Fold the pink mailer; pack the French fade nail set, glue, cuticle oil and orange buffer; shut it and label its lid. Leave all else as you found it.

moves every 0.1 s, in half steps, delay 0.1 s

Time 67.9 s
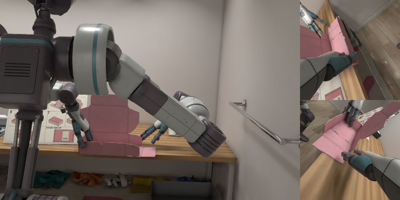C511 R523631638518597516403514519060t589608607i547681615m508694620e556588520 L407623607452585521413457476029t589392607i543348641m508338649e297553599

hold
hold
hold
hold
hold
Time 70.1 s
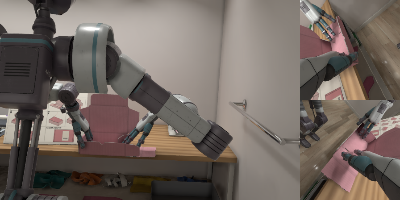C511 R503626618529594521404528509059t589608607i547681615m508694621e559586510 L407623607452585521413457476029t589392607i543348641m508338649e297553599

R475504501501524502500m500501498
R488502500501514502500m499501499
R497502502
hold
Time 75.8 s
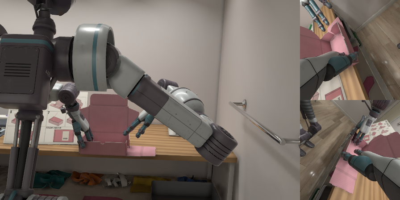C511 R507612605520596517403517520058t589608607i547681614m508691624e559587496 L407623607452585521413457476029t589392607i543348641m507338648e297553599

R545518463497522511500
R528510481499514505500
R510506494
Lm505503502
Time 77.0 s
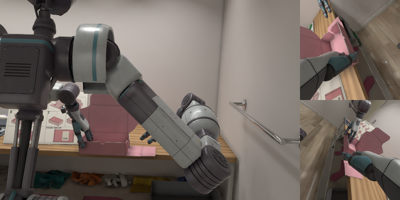C511 R523620588498598518411490544044t589608607i545667630m508676641e544598465 L407623607452585521413457476029t589392607i543348641m508338649e297553599

R557572470508506533500i499492506m500493503
R558586481507500531500i500499500m500508492
R546600486505498523500t498502499i499495503m500495503
R522602489502498515500t497502499i498489506m500483510
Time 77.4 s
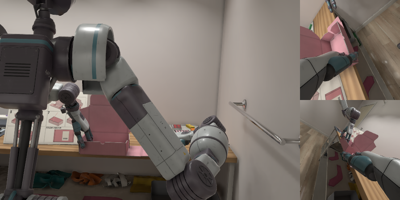C511 R533634581476593526419466547035t589608607i544657638m508669644e532605457 L407623607452585521413457475029t589392607i543348641m508337648e297553599

R492590498500500507500t497503499i497481510m500473515 Lm504503502
R467570508t496503499i498482508m500480509
R453540519t502498500i501506497m500508495e473522509
R451512527
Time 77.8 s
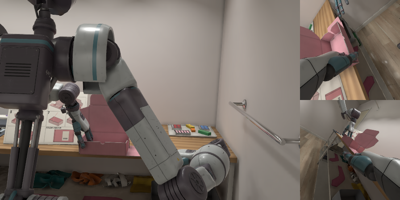C511 R532652580468591527422459546012t585611606i541639646m508647656e526611458 L407623607452585521413457476029t589392607i543348641m508338649e297553599

R465498524
Rm500504498
Rm500502499
hold
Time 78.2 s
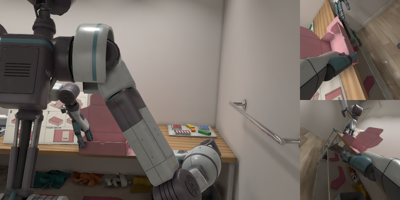C511 R525654584469591527421460547028t588608607i543652641m508661649e523613460 L407623607452585521413457476029t589392607i543348641m508338649e297553599

hold
hold
L500524500
L508526498
L514526496
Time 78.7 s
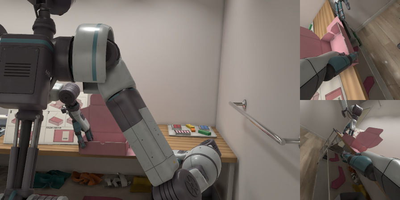C511 R525653584469591527421459546029t588608607i543652641m508662649e523613460 L408623607452585521413457475028t589392607i543348641m507340650e298553599

L514526496m506500500
L508524498m507496498
Lm509492496
Lm509488494
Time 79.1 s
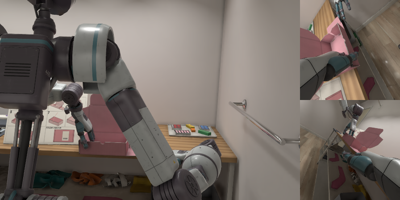C511 R525654584469591527421459546029t588608607i543652641m508662648e523613460 L411623607451584521414456474024t589392607i543348641m505348654e302554601

Li500501500m510486493
R499496503 Lm511485492
R501470509503498498500 Lm511483490
R498440513505498497500 Lm512482489
R489424513507498496500 Lm512481488
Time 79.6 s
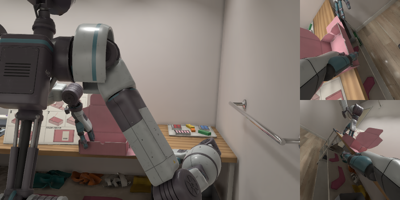C511 R525651584469591528421459546029t588608607i543652641m508662649e524613459 L410623607450584521414456474024t589392607i543349641m506347653e302554601

R480428513505498497500 Lm512486491
R473458517507498496500
R472494524507496496500 Lm509497497
R476524545504492500500 Lm507501500
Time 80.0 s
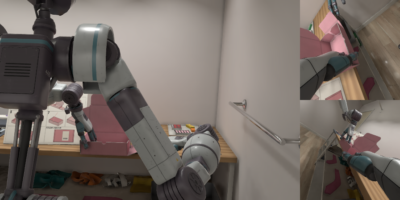C511 R522637587472591531419460543029t588608607i543652641m508662649e526611459 L411623606451585520414456474034t589392607i543348640m510329643e302555601

R480534564499486503500m501500500 Lm506504503
R471528564491486505500 Lm504507505
R460512550488492503500 Lm503509506
R464498522498506497500m500501500 Li501501501m503510507
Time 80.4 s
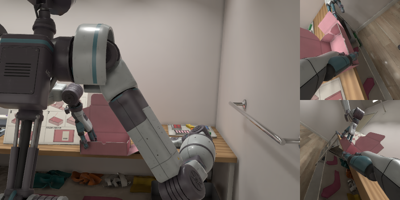C511 R516642598469591528416459536029t588608607i543652641m508662649e528613471 L411623606451585520414456475034t589392607i542348640m512328642e302555600

R478490495511520491500 Lm502511507
R485488479518528487500m499500500 Lm502513508
R485486476519528486500 Lm501515509
R485486479519528486500e423518428 Lm501516509
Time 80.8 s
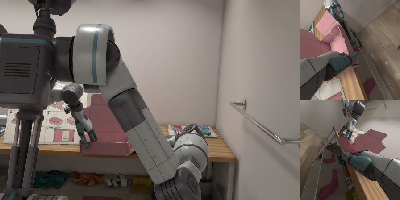C511 R511641599476591535419462544029t588608607i542651641m508662649e523615465 L411623606452585520413457475033t589392607i542348641m510329643e302555600

R486488481518528487500e416518432 Lm501518510
R484488482518528487500 Lm501519511
R486486481519528486500i501501499 Lm501520511
R485488479518528484500 Li502500500m501522512
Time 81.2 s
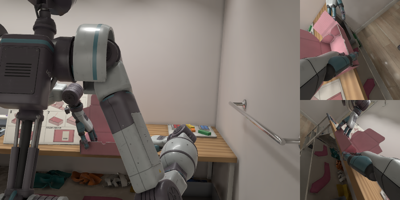C511 R509638596493587549425463555029t588608607i542651641m507662649e507619452 L412623606452585520413457476032t589392607i542349641m509331644e302555601

R485488479518528487500e416496436 Lm501523512
R481490481517528490500e433484433 Lm502522511
R480494482516528492500e440478433 Lm503521510
R476496484516528495500e437478440
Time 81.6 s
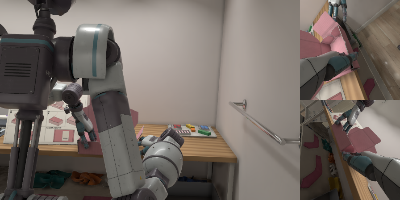C511 R506635592512580559434462565029t588608607i543651641m507662649e490618439 L411623606452585521413457476027t589392607i544349641m506341650e302555601

R473496483515526498500e433478447 Li499499499m506511505
R469498484515526498500e429480452 Lm506507503
R470500485515526498500e431480456 Lm507503502
R469500491518518498500e463474459 Lm508499500
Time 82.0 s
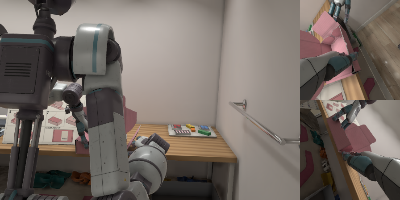C511 R501634589525573563447456572029t588608607i543651641m507662649e476614429 L411623607451585521414456475023t589392607i543348640m505350654e302554601

R469500500519512500500e499470463 Lm509497499
R475500517514510501500e492494491 Lm509495498
R480498533509508499500i501501499e462520523 Lm510494498
R487496529503506498500e462522526 Lm510492497
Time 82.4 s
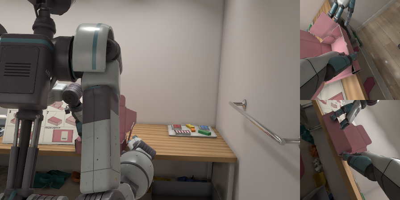C511 R495633589533565568456447572029t588608607i543651641m507662649e470611423 L411623606450584521414456475024t589392607i543348640m505349654e302554601

R494498513502502499500e483510510 Lm511490495
Rt499501500e497502499 Lm510488494
Lm511487493
Lm511485492
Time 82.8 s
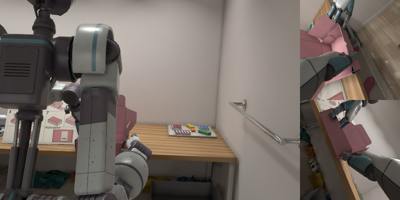C511 R494632592534564569457445572029t588608607i543652640m507662649e466614426 L411623607451584521414456474024t589392607i543348640m506347654e302555601

R495496503502500496500t500501500 Lm511484491
R487484506512500493500 Lm511483490
R481476507519496489500t501501499i500501500 Lm511482488
R480476510520492487500t500502498 Lm512481487
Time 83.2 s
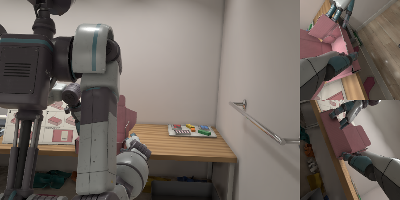C511 R493630592536560571455444570030t589607608i543652640m507662649e469612425 L410622607450584521414456474025t589392607i543348640m507346653e302554601

R488482514517488490500t500501499 Lm512480487
R496488516513482490500t501500499 Lm512479487
R500492519510478489500 Lm512478486
R501494521509476488500 Lm512479486
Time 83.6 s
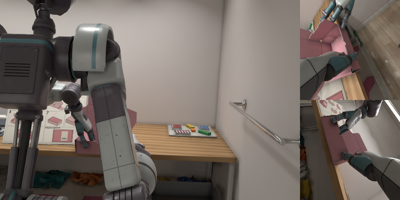C511 R490625594533548581445440558029t590607607i541650642m507662649e494606423 L410622607450584521414456473027t589392607i543348640m508342651e302554601

R499494522509476488500t498501500i503503498e672434552 Lm511482486
R499492522509474488500i504504497e657430561
R496490524507470484500t497501500i505506496 Li500501501m510489490
R494488525502468480500t496502500i506507496 Lm509493494
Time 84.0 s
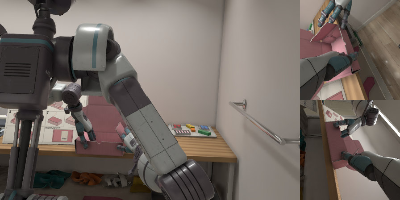C511 R489623598523539589432441543028t591607606i540648643m507662649e529593433 L410623606450584520414456473033t589392607i543348640m510330643e302554600

R494484525498470478500i506506496 Lm505502501
R491484524495470477500i506504497 Lm504505504
R490484525494470475500t497501501 Li504499499m503508506
R492484526494472475500 Lm502511508
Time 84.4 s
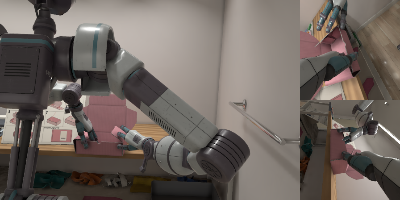C511 R487619603508537593417451526029t589608606i543654639m507662649e555576450 L411623606451585519414456475035t589392607i540349641m515323638e302554600

R492488521488480472500i503501499 Li505498499m501514510
R490490518482486471500i502500500 Lm500516511
R488492515478490469500t499500501i502499500 Li505497498m499519512
R488494515476492468500i501499500 Lm498521513
